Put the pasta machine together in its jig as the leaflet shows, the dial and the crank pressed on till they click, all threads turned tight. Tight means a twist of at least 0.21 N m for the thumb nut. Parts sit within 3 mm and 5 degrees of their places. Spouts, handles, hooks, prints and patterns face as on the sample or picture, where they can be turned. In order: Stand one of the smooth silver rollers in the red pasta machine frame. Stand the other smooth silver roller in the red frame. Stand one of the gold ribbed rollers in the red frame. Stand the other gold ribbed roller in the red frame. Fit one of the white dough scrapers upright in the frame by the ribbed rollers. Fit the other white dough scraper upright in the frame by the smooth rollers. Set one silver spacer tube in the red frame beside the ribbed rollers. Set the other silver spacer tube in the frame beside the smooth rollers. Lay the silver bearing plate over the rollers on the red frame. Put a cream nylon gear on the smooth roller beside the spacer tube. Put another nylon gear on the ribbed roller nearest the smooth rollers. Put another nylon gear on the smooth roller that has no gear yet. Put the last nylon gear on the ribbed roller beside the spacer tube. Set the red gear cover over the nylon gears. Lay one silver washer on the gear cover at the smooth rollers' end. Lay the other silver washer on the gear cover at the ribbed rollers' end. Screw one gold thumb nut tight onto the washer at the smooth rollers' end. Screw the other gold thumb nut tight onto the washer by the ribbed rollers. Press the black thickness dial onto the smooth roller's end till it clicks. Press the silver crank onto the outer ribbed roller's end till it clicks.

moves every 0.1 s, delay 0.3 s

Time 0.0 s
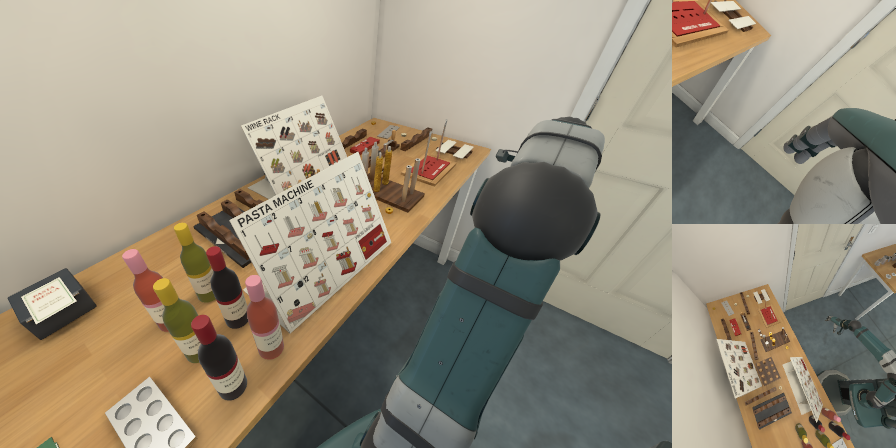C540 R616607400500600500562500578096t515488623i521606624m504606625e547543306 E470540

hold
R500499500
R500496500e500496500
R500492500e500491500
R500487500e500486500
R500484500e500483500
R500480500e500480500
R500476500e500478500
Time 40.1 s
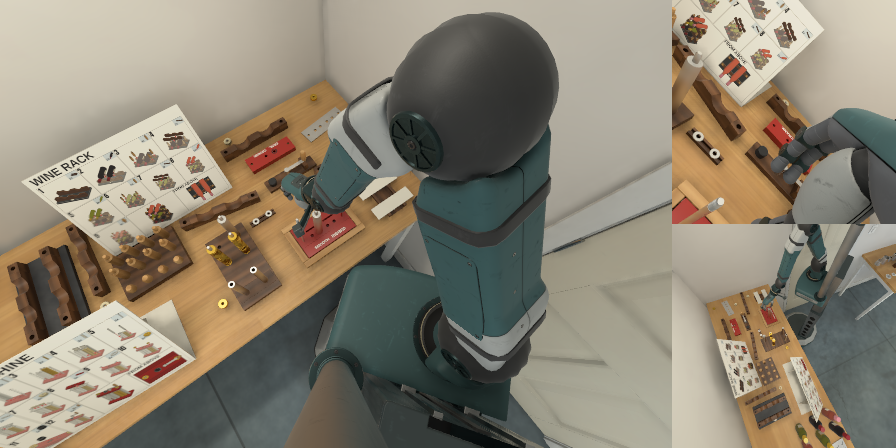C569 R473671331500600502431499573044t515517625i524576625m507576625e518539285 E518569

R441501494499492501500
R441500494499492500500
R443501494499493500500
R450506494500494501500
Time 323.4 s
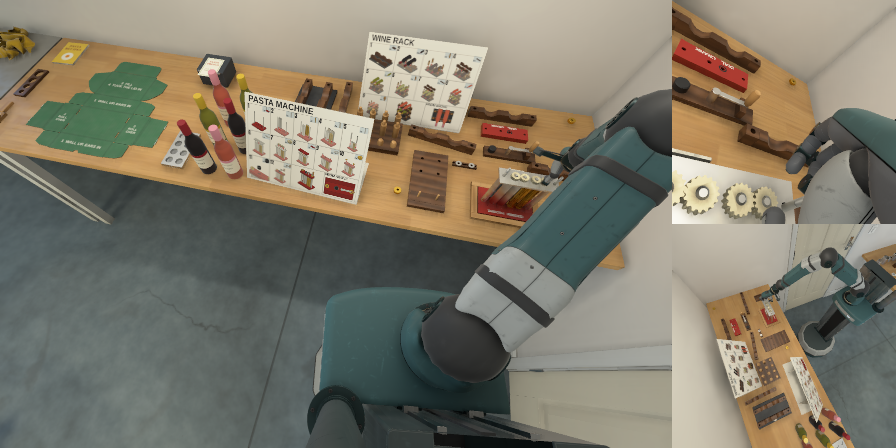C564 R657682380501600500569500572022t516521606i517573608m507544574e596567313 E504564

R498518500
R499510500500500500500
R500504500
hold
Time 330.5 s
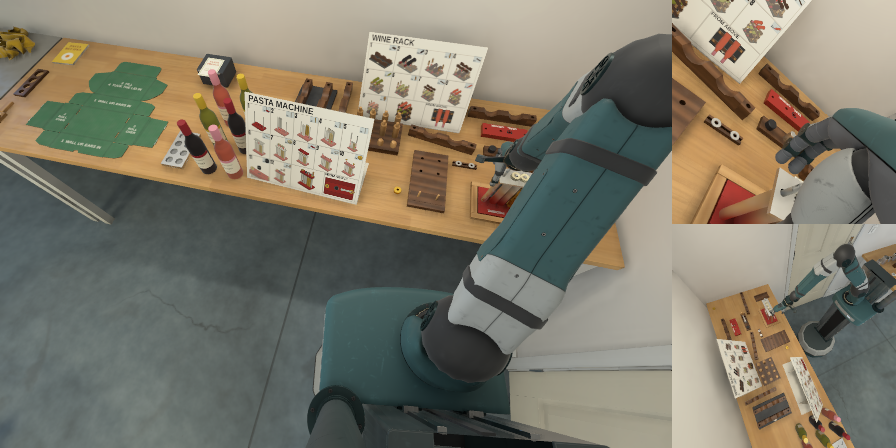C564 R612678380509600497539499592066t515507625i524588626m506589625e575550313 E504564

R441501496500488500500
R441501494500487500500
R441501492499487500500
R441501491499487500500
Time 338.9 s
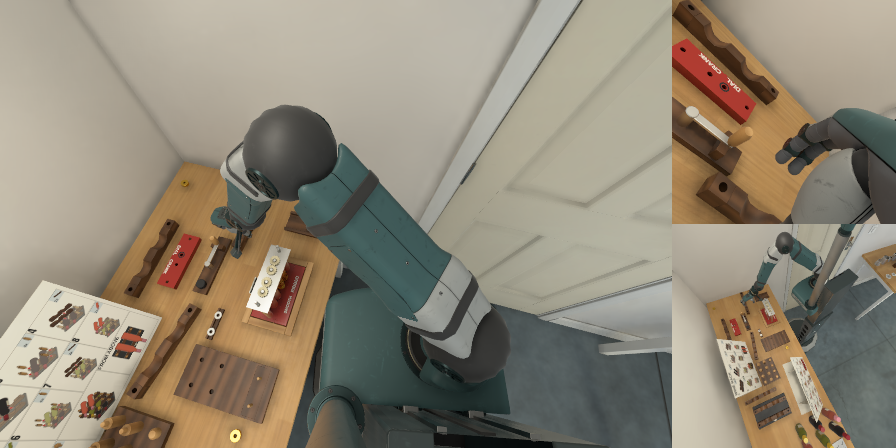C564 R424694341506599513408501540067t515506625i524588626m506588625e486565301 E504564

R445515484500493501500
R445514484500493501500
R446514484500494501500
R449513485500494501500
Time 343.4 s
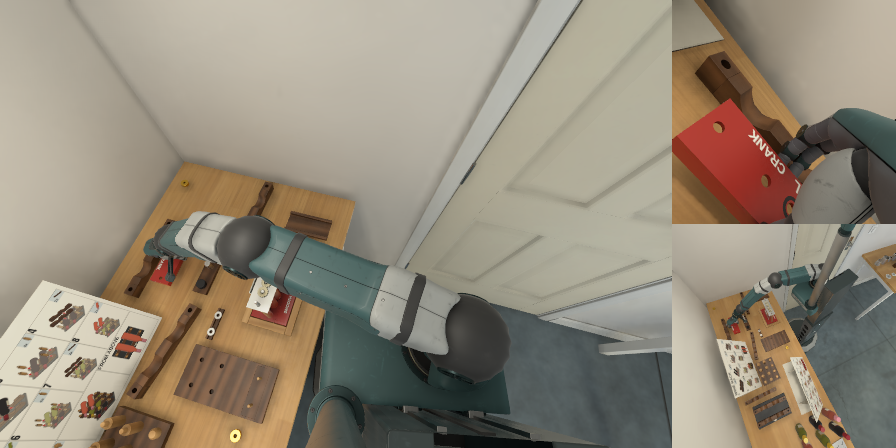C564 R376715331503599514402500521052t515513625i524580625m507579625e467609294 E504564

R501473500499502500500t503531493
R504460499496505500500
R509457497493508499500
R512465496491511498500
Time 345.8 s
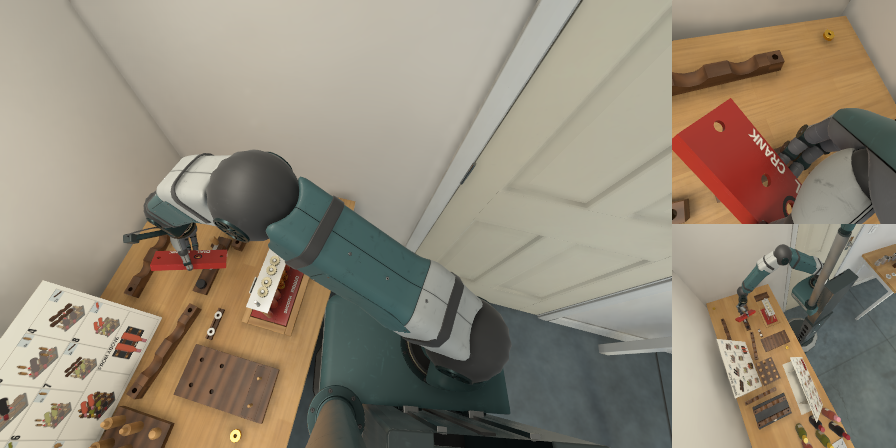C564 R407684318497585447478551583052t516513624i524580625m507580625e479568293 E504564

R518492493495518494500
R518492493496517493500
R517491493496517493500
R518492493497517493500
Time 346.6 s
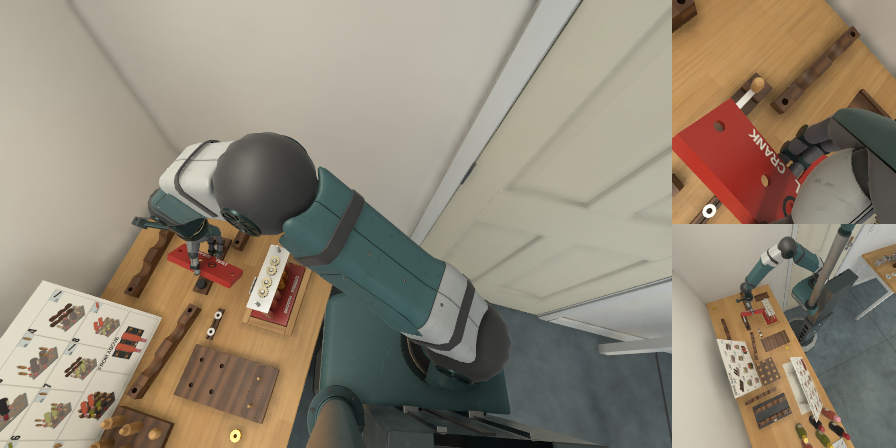C564 R421678312483579442529561574052t516513624i524580625m507580625e485559291 E504564

R518491492499517492500
R518491492499517492500
R518491492500517491500
R518491492500517491500
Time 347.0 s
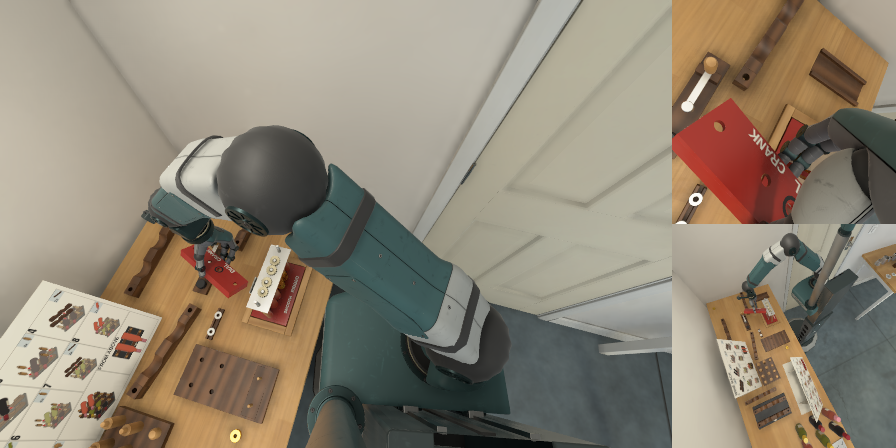C564 R428674308477580445553558562052t516513624i524580625m507580625e487556289 E504564

R518491492501517491500
R518491491501516491500
R517491491501516490500
R517491491502516490500
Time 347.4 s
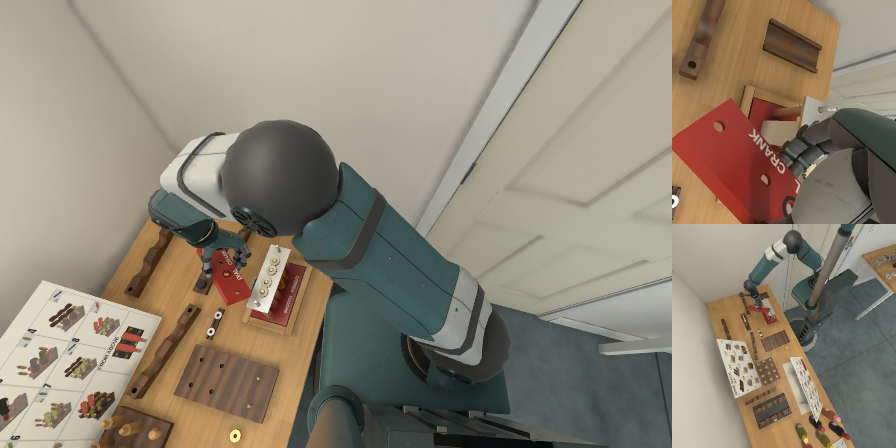C564 R435671305474584451574550546052t516513624i524580625m507580625e490552287 E504564

R517491491503516490500
R518490491503516490500
R518490491504516489500
R517491491504515489500
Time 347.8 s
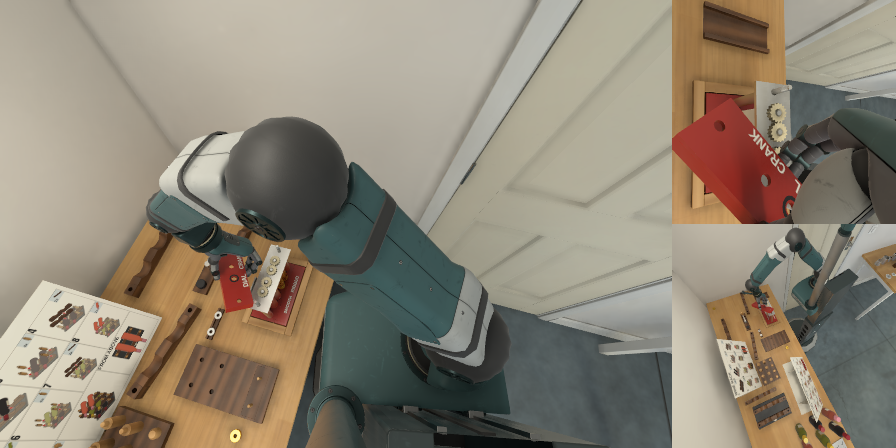C564 R442668302476588460588537528052t516513624i524580625m507580625e491550285 E504564

R517491491505515489500
R517490491505514489500
R516491492505513490500
R510494495504509493500
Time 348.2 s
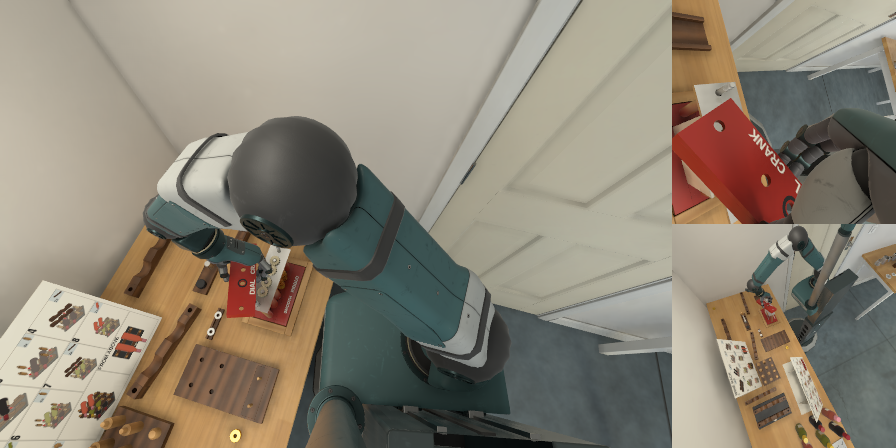C564 R450664298482594471597522509052t516513624i524580625m507580625e493548283 E504564

R504498498
hold
hold
R507496497502505496500
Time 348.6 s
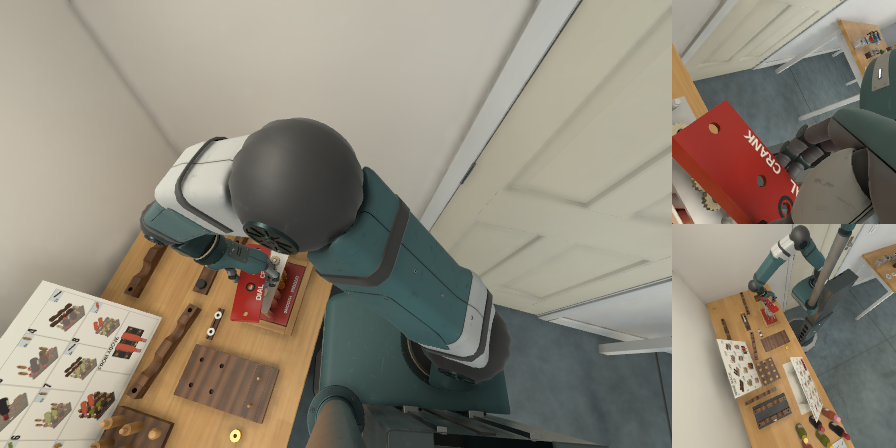C564 R454662296488597478599512497052t517513625i524580625m507580625e493547281 E504564

R512493494505509492500
R512493493505509492500
R509495495504507494500
R505497497502504496500
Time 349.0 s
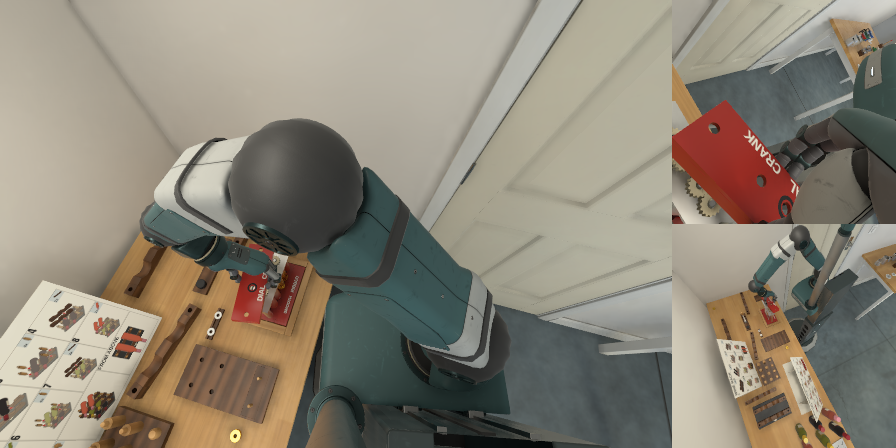C564 R457661295492598482599507491052t517513624i524580625m507580625e494546281 E504564

R502498499
R500499500500500500500
hold
hold
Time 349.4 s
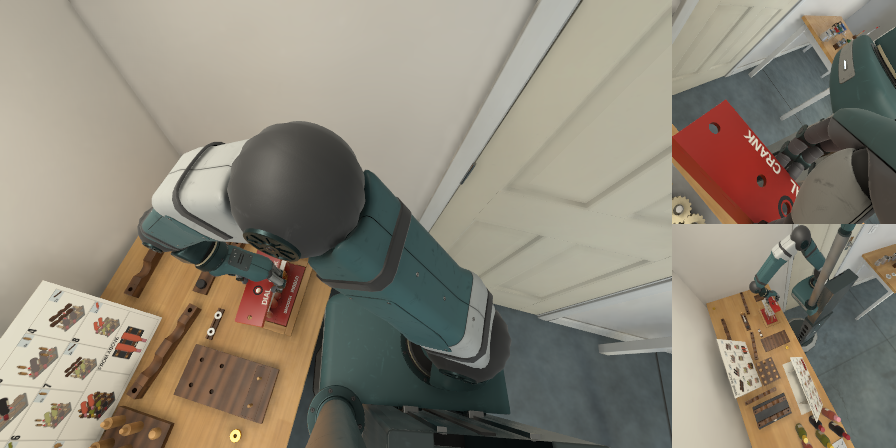C564 R459659294497599486599501485052t517513625i524580625m507580625e494546280 E504564

R500507507500501500500
R498514513499503500500
R497518518499504500500
R497519519499504500500
R497520519499504500500
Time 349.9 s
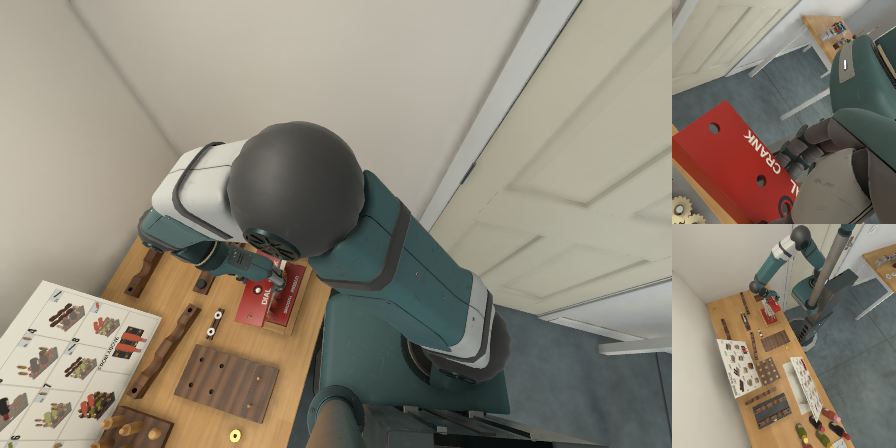C564 R459661296496599485599501483052t517513625i524580625m507580625e492548282 E504564

R497520518499503500500
R497519513499502500500
R499515507
R499508502500501500500
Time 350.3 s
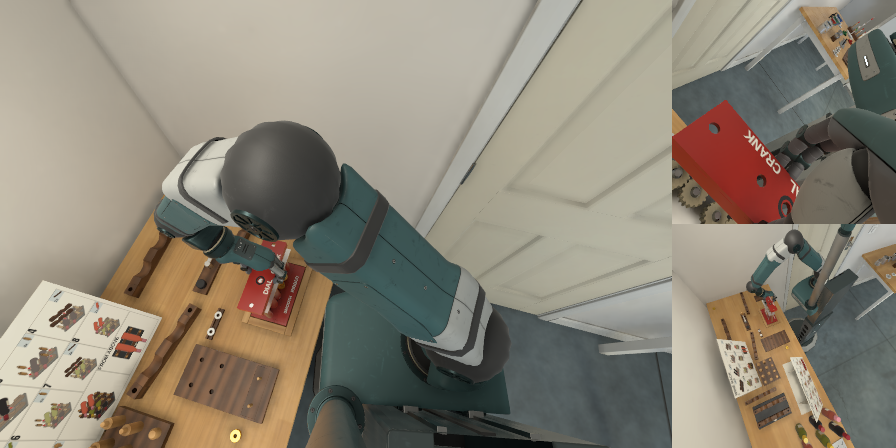C564 R458669304496599484598500478052t517513625i524580625m507580625e488555289 E504564

R500502500
hold
hold
hold
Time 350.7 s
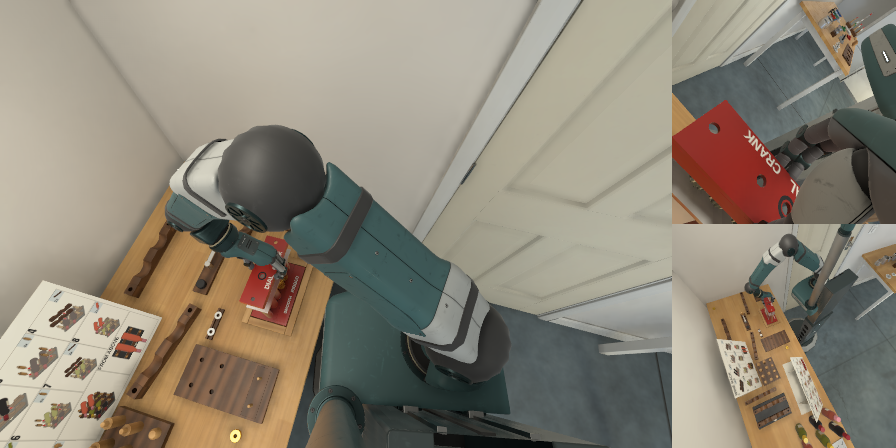C564 R457675307496598483597500476052t517513625i524580625m507580625e486558291 E504564

hold
R501499499500500500500
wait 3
R500501500
R500502500
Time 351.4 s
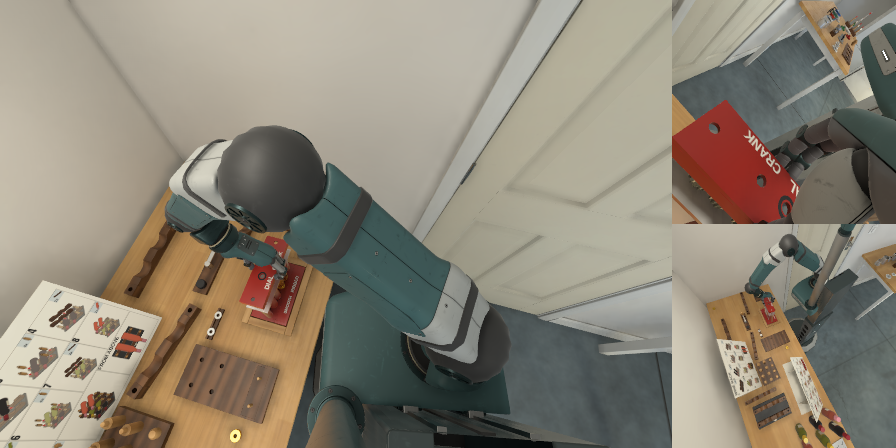C564 R457674306496599483597500476052t517513625i524580625m507580625e486558291 E504564

hold
R500500500
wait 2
R500501500
R500502500
R500503500
R500503500
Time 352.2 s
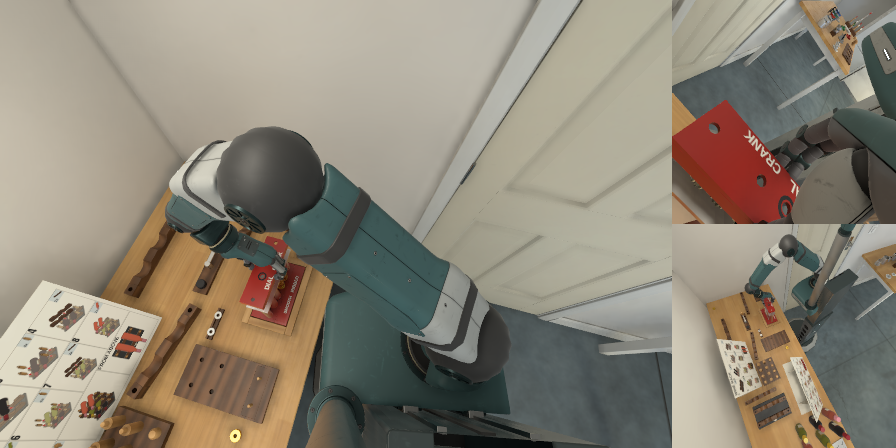C564 R457675306496599483597500476052t517513625i524580625m507580625e485559291 E504564

R501503500
R501502500
R500501500t500530493i499486498m499484496
hold
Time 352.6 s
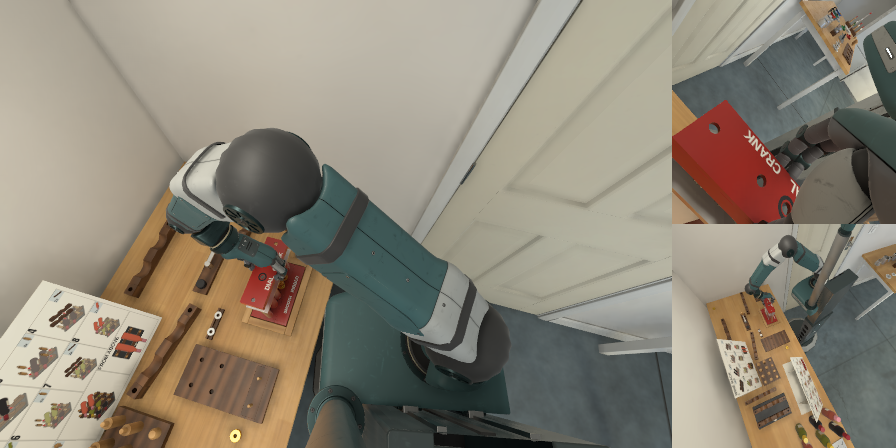C564 R457677306496599483597500476052t517513625i524580625m507580625e485560291 E504564

R500500500
hold
hold
R500502500
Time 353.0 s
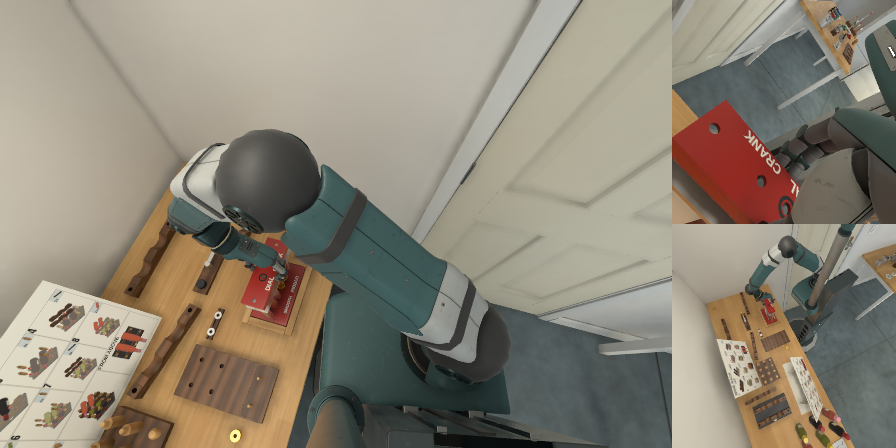C564 R457677306496599483597500476052t516513624i524580625m506580625e485560291 E504564

R500504500
R500506500
R500506500
R501506500
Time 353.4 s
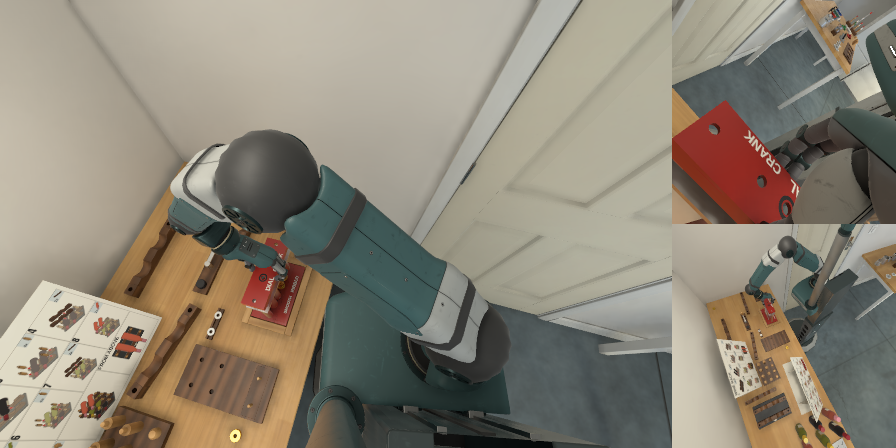C564 R457678306496599483597500476052t516513624i524580625m506580625e484560292 E504564

R501506500t502531493i499486498m500482495
hold
hold
hold
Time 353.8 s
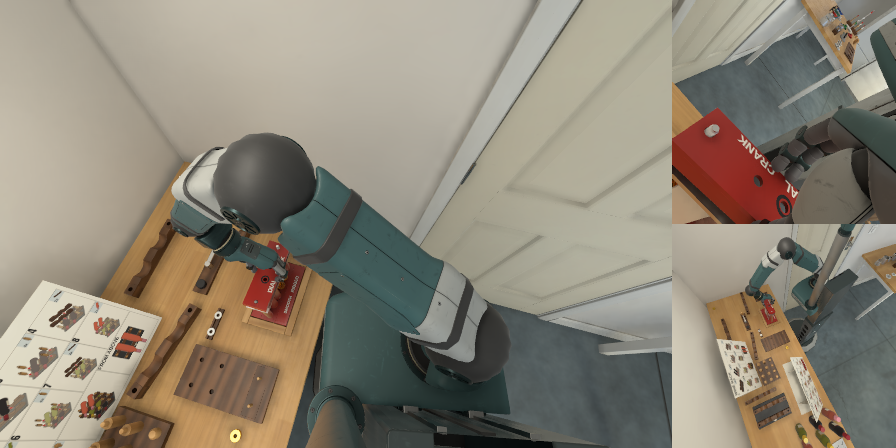C564 R457681307496599483597500476047t515515624i524577625m506579625e483562292 E504564

R500500499
R499500499
R499501499
R499502498
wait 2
R500501499
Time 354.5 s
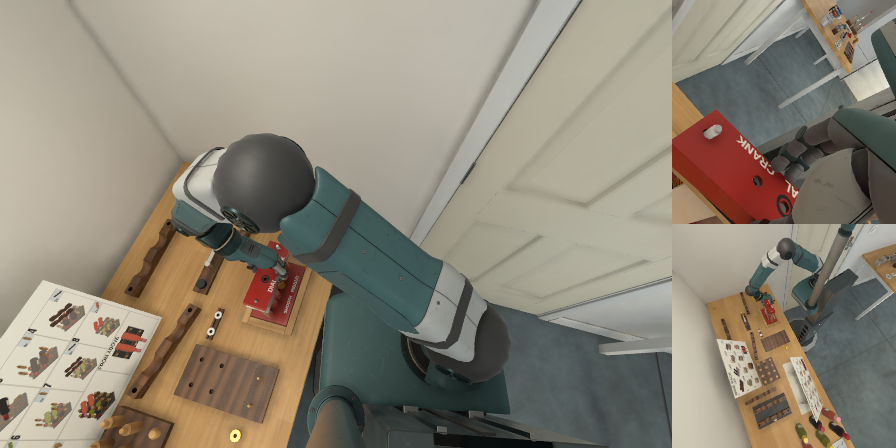C564 R457681307496599483597500476047t515516624i524577625m506579626e483562293 E504564

R501500499
R501501498
R501502498
hold
R501502498
hold
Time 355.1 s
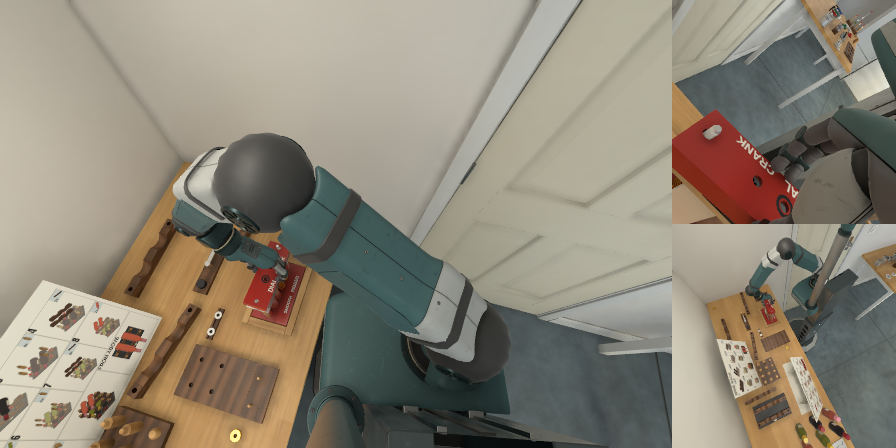C564 R457681307496599483597500476047t515515624i524576625m506578626e483562292 E504564

hold
hold
R501501499
R500500499
R500501499
R500502499
hold
R500502499
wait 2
R500501498
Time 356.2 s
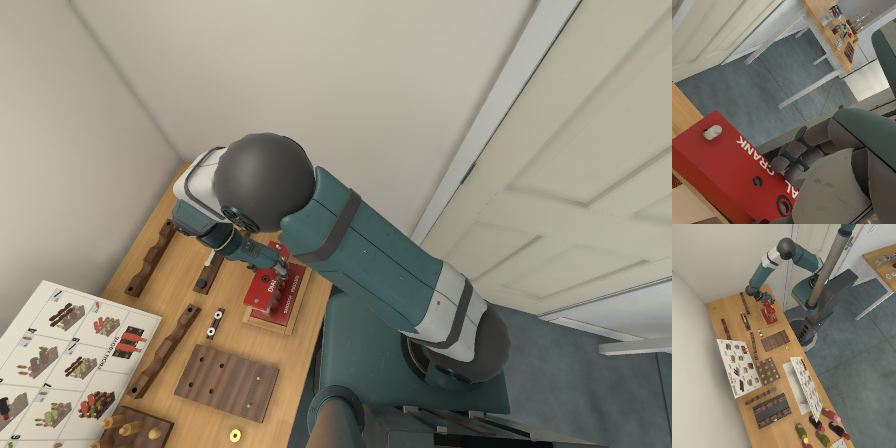C564 R457681307496598483597500476047t515515624i524576625m506578626e483562293 E504564

R500500498
R499501498
R499502497
hold
R500502498
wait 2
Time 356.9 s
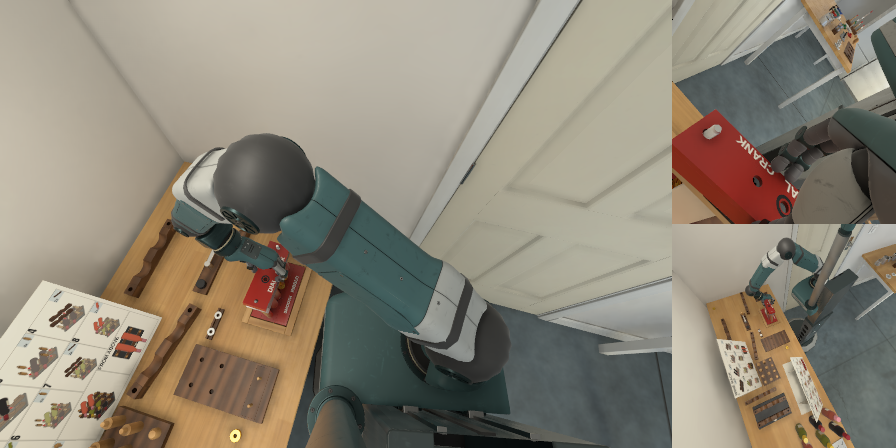C564 R457681307496599483597500476047t516515624i524576625m506578626e483562292 E504564

R500501499
R499500499
R499501499t503530493i499488498m499481494
R499502499
R499502500
hold
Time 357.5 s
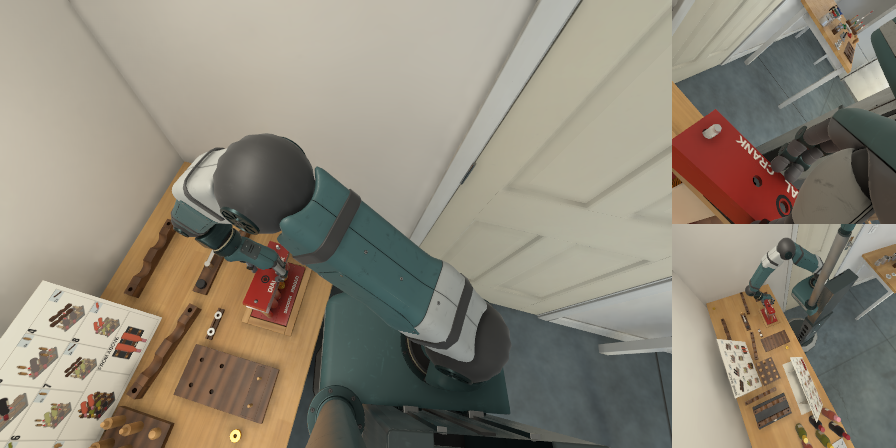C564 R457681307496599483597500476047t516515624i524577625m506579626e483562292 E504564

Ri498483497m500498500
Rt502524494i498481497
hold
hold
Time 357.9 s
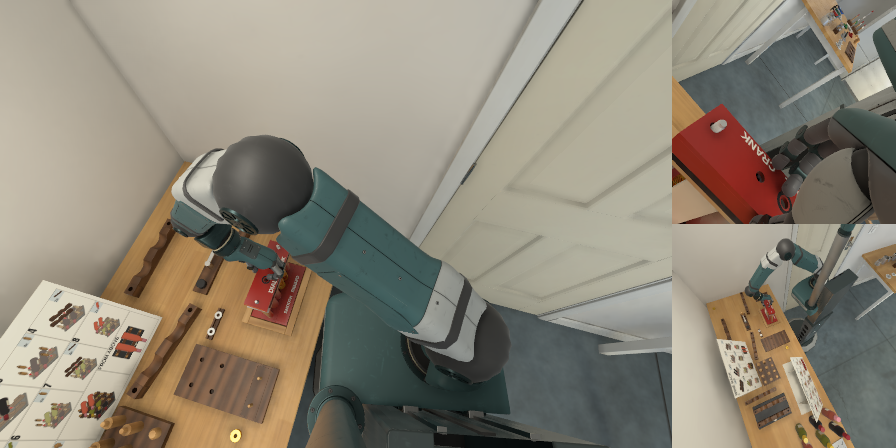C564 R457682307496599483597500476036t516520624i524580626m506561620e483563293 E504564

R502499498
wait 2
R502499498
R502500498
R502504498
R502507498
R502509498
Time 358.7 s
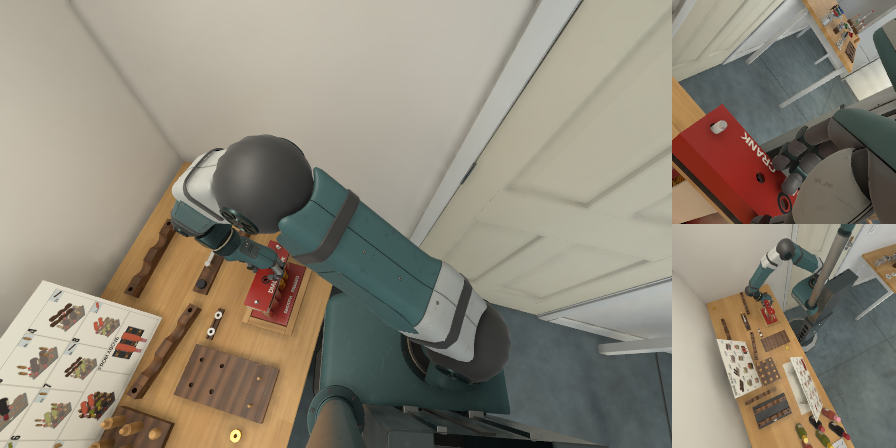C564 R457682307496599483597500476037t515519624i524580626m506563622e483563293 E504564

R502508498
hold
hold
Rt502526493i499483497
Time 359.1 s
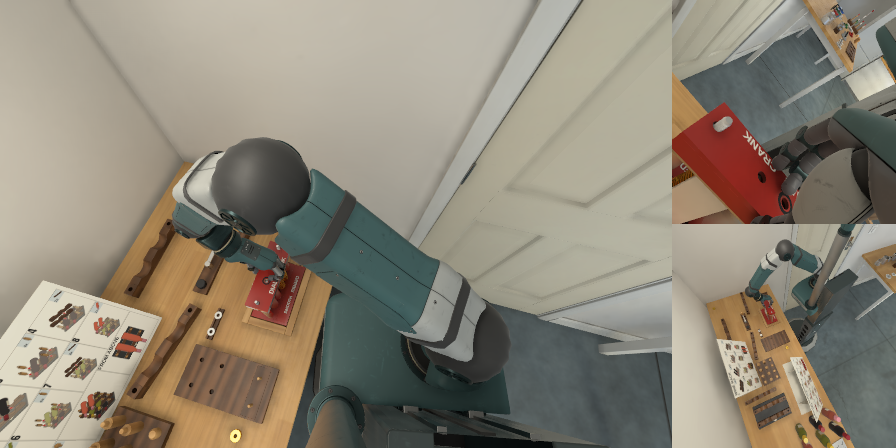C564 R456684307496599484597500476037t515519624i524580626m506563622e482564293 E504564

hold
R502505499
R502504499
R503504499
R504504499
R504505499
R503505498
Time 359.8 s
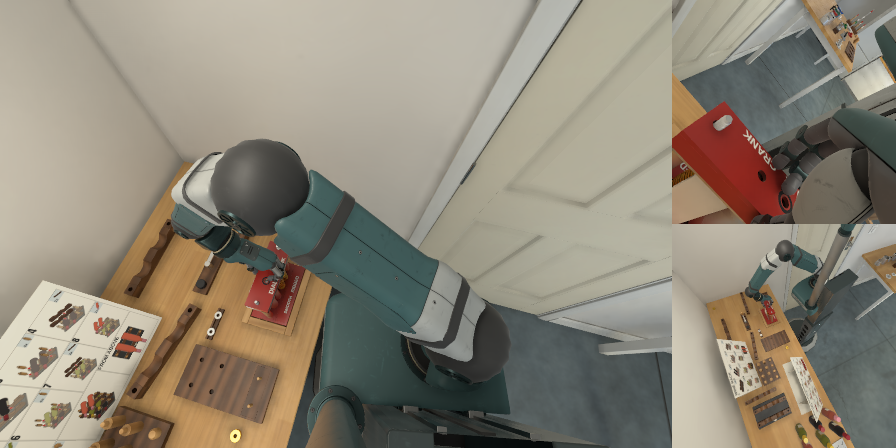C564 R456684307496599484597500476037t515520624i524580626m506563622e482564293 E504564

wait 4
R503505499
R503504500
R503504499
R502504497
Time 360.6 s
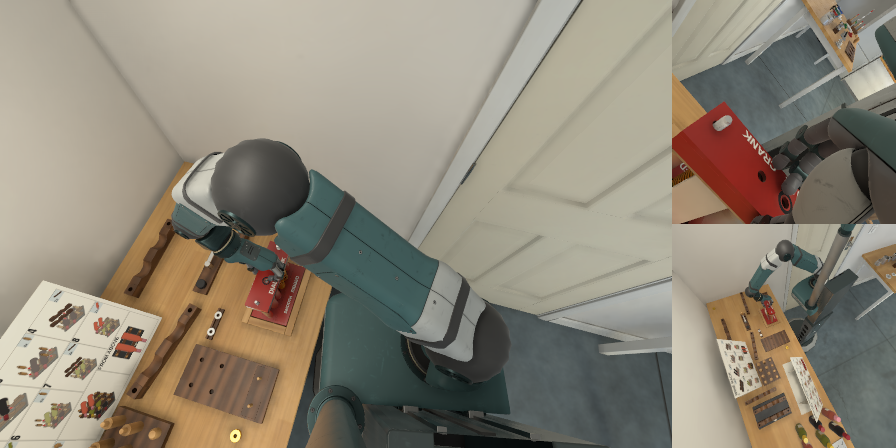C564 R456684307496599484597500476037t515520624i524580626m506563622e482564293 E504564

R502505497
R503505498
R503505499
hold
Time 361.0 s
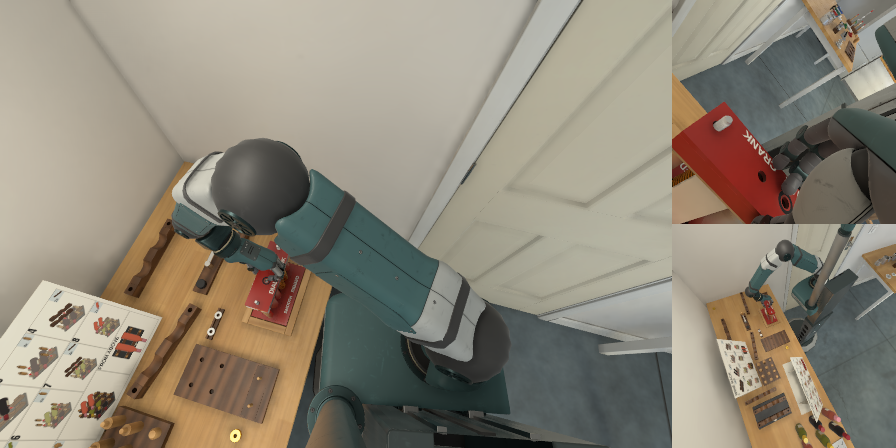C564 R456684307496599484597500476037t515520624i524580626m506563622e482564293 E504564

hold
R502505499
R501504499
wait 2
R503504498
R504504498
hold
R504504498
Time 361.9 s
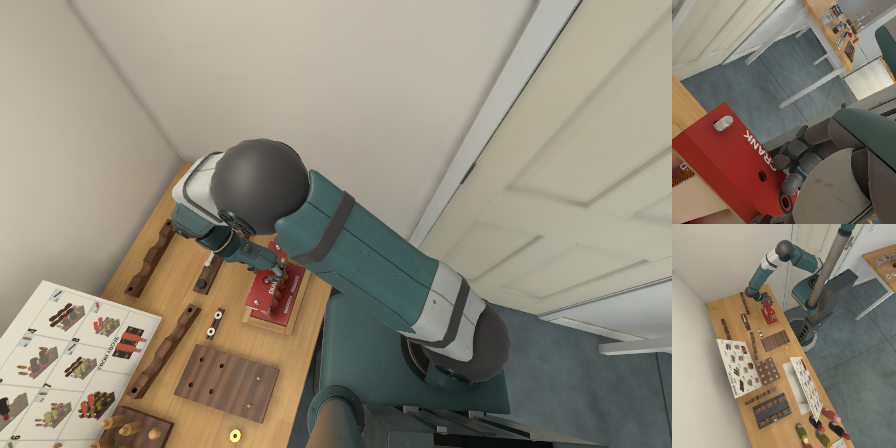C564 R456684307496599484597500476037t515520624i524580626m506563622e482565293 E504564

R503505498
hold
R502505498
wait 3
R502501498t502513498i499491499
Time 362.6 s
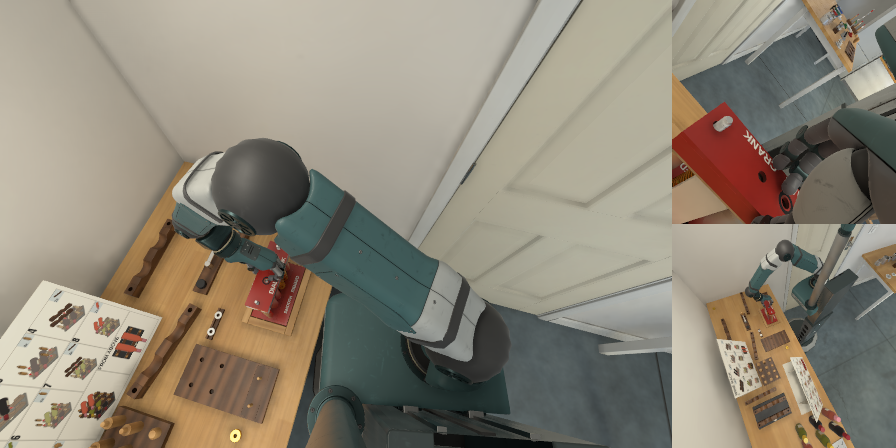C564 R456684307496599484597500476037t515520624i524580626m506563622e482565293 E504564

R503497498t499500500i499500500
R503491499t500498500i500502500m500502500
R502486499t500497500i500505500m500505500
R501480499t500490500i500511500m500516502
R500476500t500486500i500512500m500521503
R500477500i500505499m501518502
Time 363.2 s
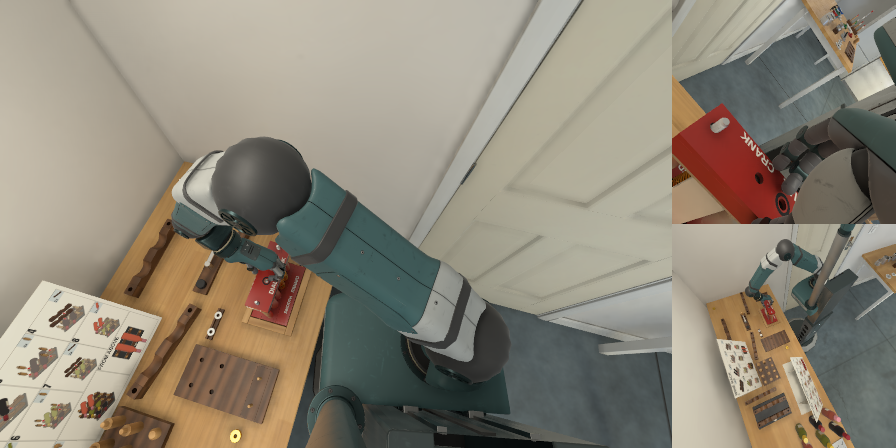C564 R457681307496599483597500476040t515518624i523581626m506564622e483562292 E504564

R500481500t500495500i500499499m501510501
R500489500i500497500m500505501
hold
Rm500501500
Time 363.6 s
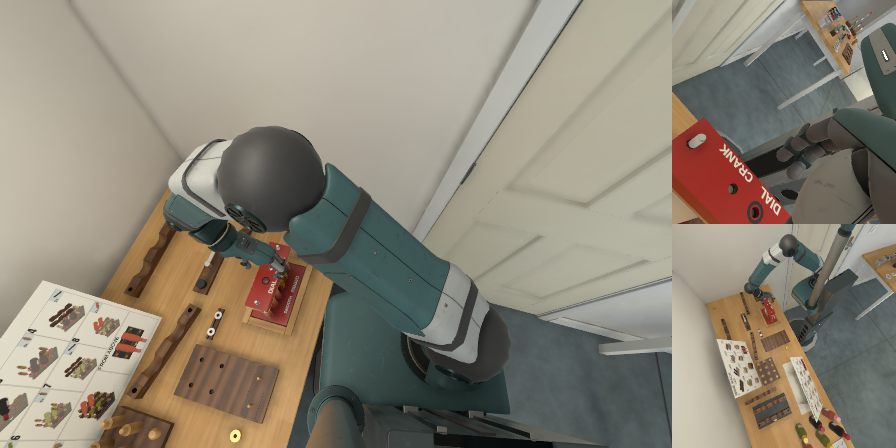C564 R457672307496599483597500476069t515505624i524591625m506586625e487557290 E504564

hold
hold
Ri500501500m500499500
Rt500496500i498505500m499489498
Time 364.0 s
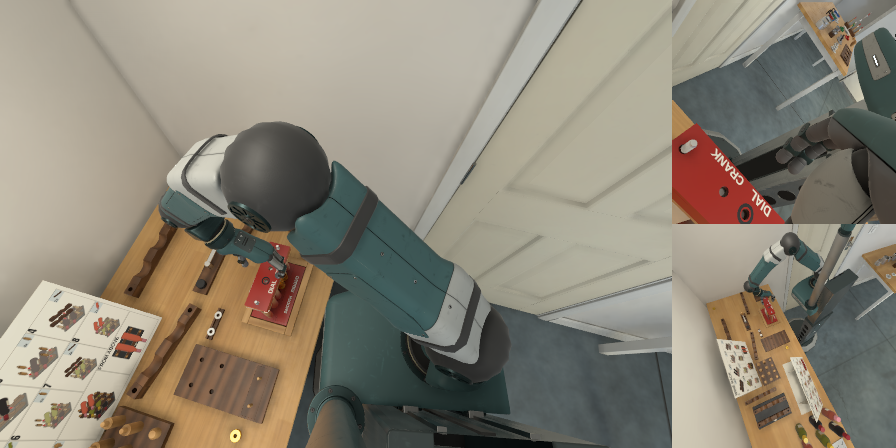C564 R457670307496599483597500476070t515504624i524589626m506589625e487556290 E504564

Rt500490500i495511500m499466482
Rt500486499i493514498m499460463
Rt501488499i494510498m500470459
Ri498505499m501489473
Ri499502499m501497489
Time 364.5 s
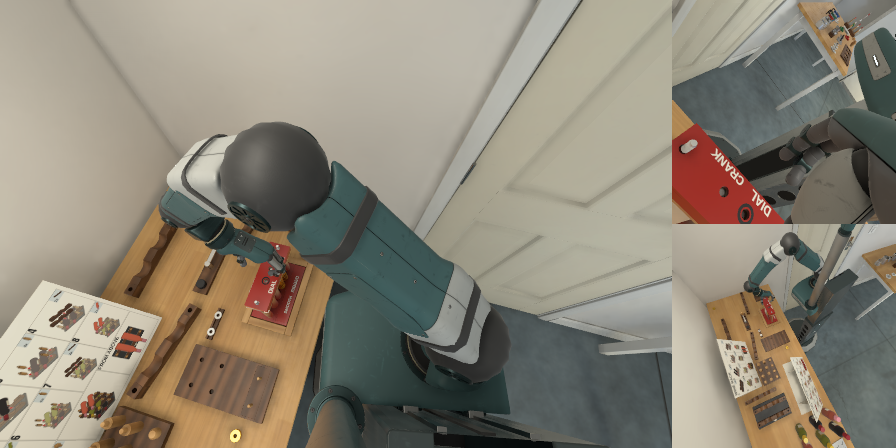C564 R457670307496599483597500476068t515494624i519600625m505555606e487556290 E504564

Ri499500500m501499494
Rm500500495
hold
R500498500t500513502i500488502
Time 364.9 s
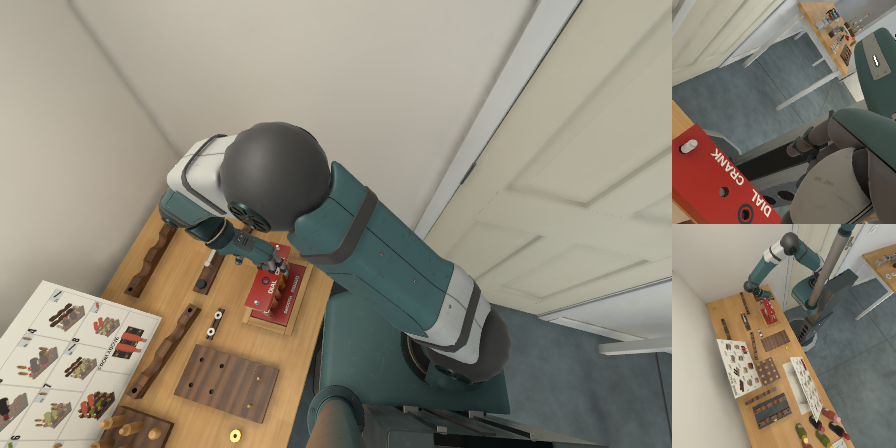C564 R457671307496599483597500476072t515488623i516606624m506543578e487556290 E504564

R499492502499499502500t500516500
R498488506498497504500t500514498i500488500
R497491512496494508500t500510493i500489492
R496497516495492511500t500511486i500488487
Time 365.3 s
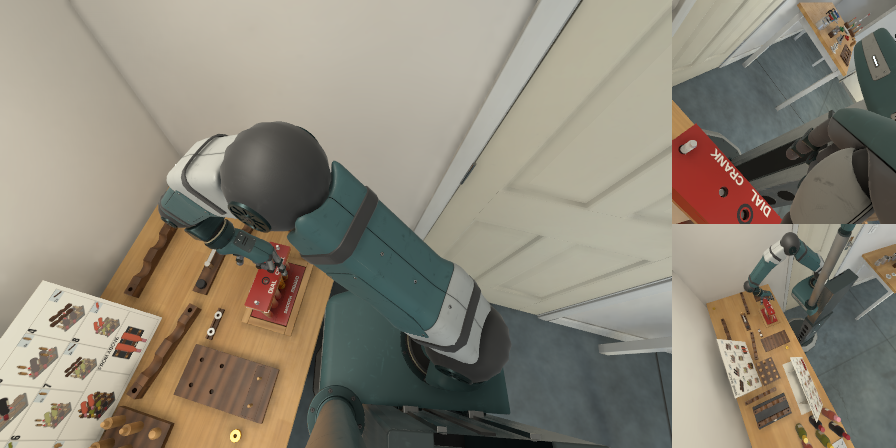C564 R457669307495598483597501477056t516499625i515596626m506544574e488556290 E504564

R494501520495490513500t500510485i501489484
R493502521495488513500t501511489i501491489
R492502521496487514500t500504495i501492495
R492501521497486514500t500503498i500497499
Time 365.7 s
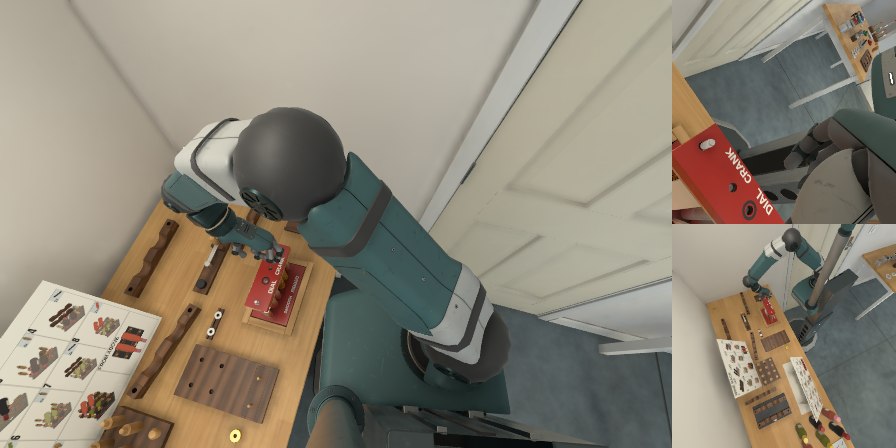C564 R454667313484596476598513487033t516514611i516579612m506544574e492553292 E504564

R492501522498486514500t500502499i500498499
R492501522499486513500t499500500i500499500
R492501521499486512500t500501500i500497500
R492501520500485512500t500507499i501492498m500500497
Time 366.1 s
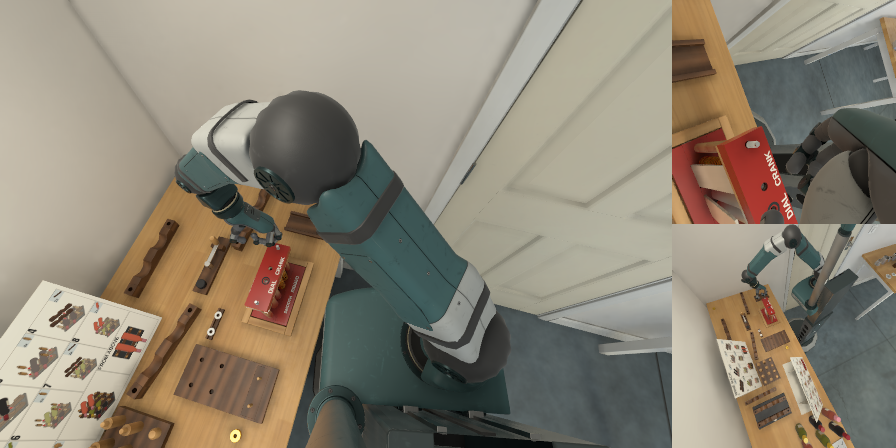C564 R451668322472590467595532505024t516520606i517573607m506544574e495552296 E504564

R492502520501484512500t501502500i500499500m500499500
R491502521502484512500i500502501m500500501
R491501521502484511500t500499501
R492501520503484510500
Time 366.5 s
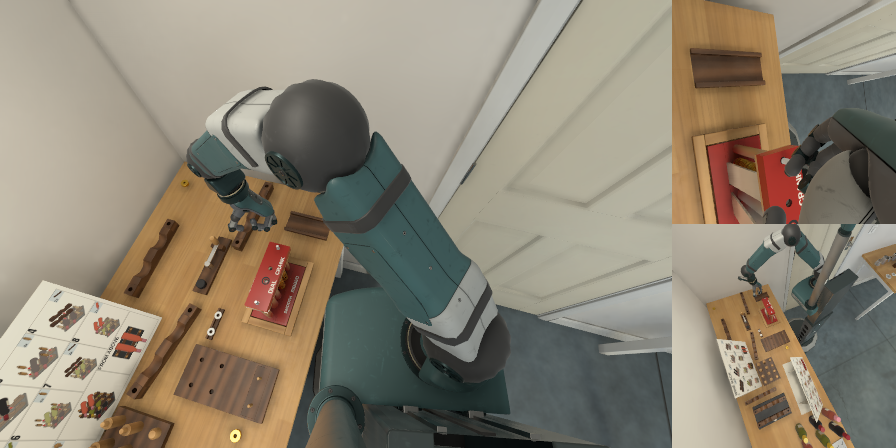C564 R447668330465584459584548525017t516524606i517567606m506544573e497553299 E504564

R492501520503484509500
R492501520504483509500
R492501520505483509500
R492501520505483508500
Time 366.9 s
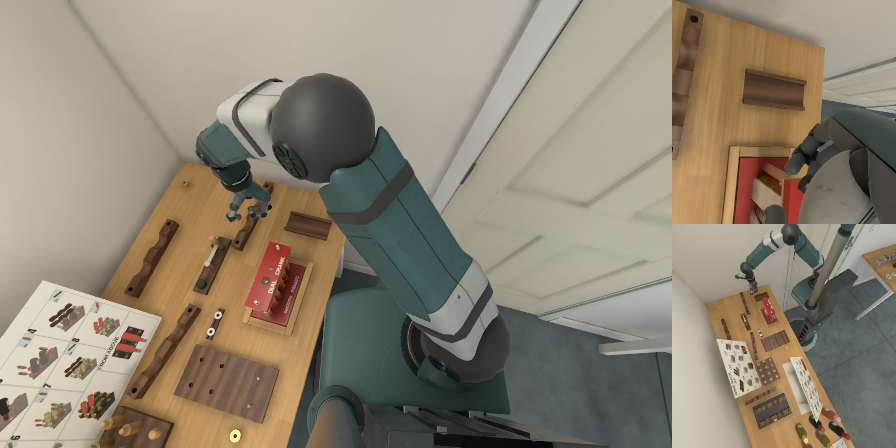C564 R444668339463580453569557545019t516523607i517571608m506544574e498554302 E504564

R491500519505483507500
R491501519506483507500
R492501519507483507500
R493500519507483506500
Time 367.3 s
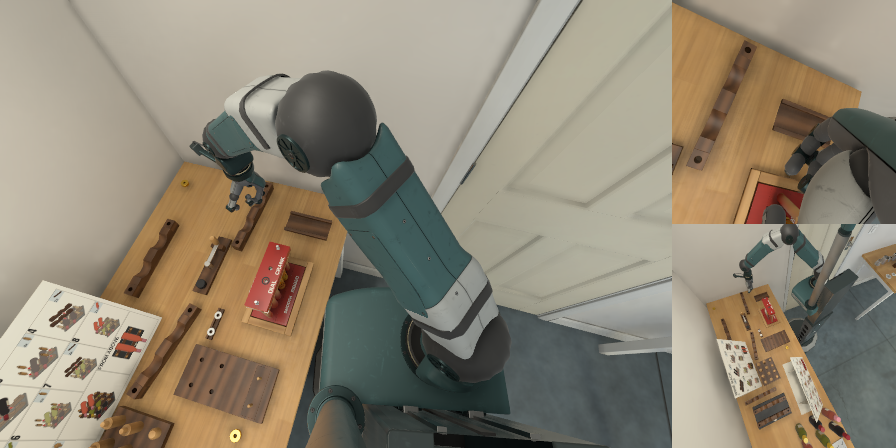C564 R440669347466580450548560563019t516523607i517571608m506544574e498555305 E504564

R492500518507483506500
R492500518508483505500
R492500518508483505500
R492500518509483504500
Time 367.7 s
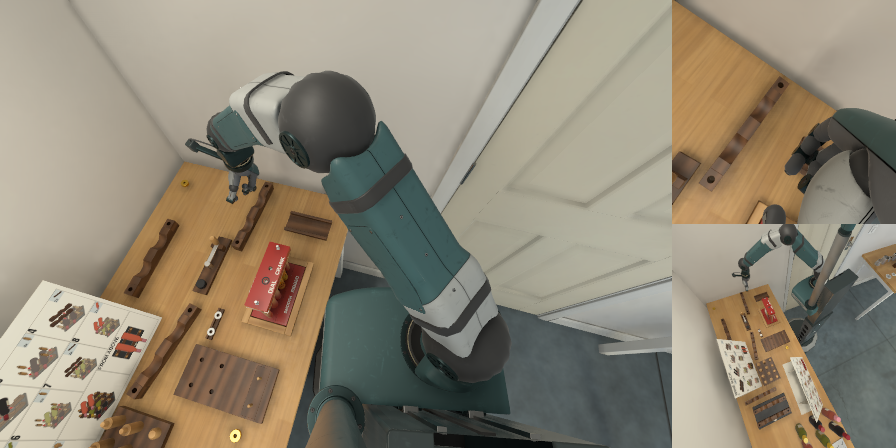C564 R437669355472582450525557578019t516523607i517571608m506544574e498557307 E504564

R492500517509483504500
R492501517509483503500
R492501517510484503500
R492500517510484503500
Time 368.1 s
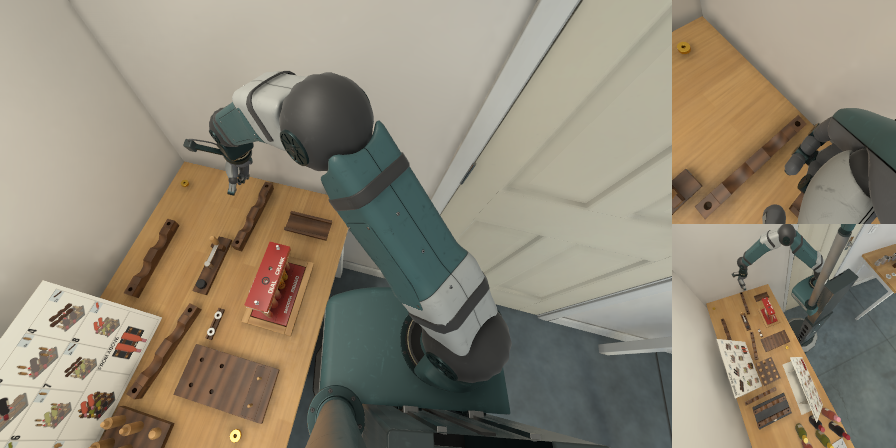C564 R434669362479586454501547588019t516523607i517571608m506544574e498559309 E504564

R493500516510484502500
R493500516511484501500
R493500516511484501500
R492500516511484501500
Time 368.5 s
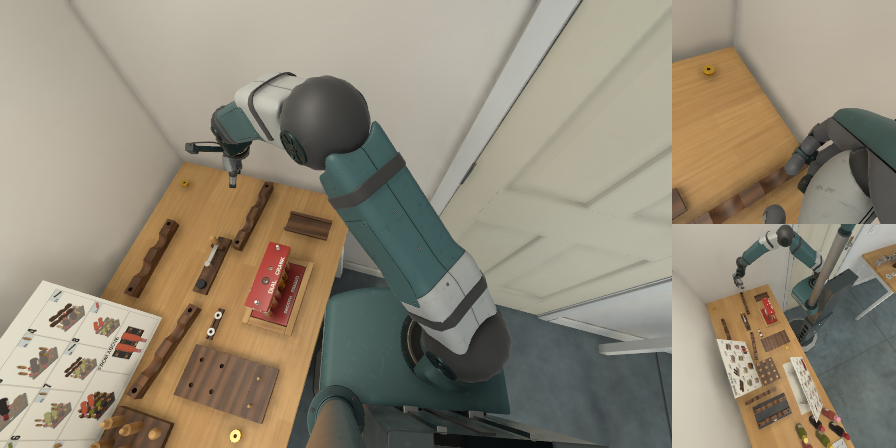C564 R431670370487592462478534591019t516523607i517571608m506544574e498562311 E504564

R492500516512484500500
R493501516512484500500
R493502516512485500500
R493507516512486499500
